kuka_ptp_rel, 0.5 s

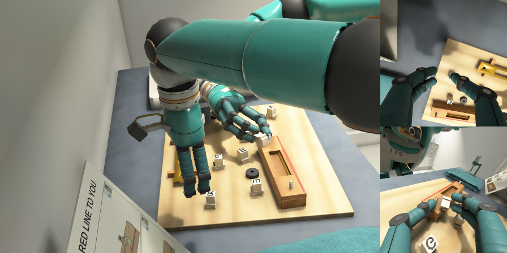R joints 98 58 -83 72 -14 86 138, 472 -83 61, -59 77 -26, 66 64 39, 27, tips 0 -22 145, 12 22 147, -12 22 147. L joints 133 53 -99 81 -68 81 -18, 586 123 102, 0 0 -100, 35 -93 0, 24, tips 0 21 146, 12 -20 146, -12 -20 146. Torso joints 365. Base. Camera 485 659 526, 15 -85 -51, -99 -10 -11

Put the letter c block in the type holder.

R: GRIP(13.8)
R: SET_thumb({thumb_x 0.0, thumb_y 8.4, thumb_z 0.0})
R: SET_index({index_x 0.0, index_y -7.5, index_z 0.1})
R: SET_middle({middle_x 0.0, middle_y -7.5, middle_z 0.1})
L: GRIP(23.7)
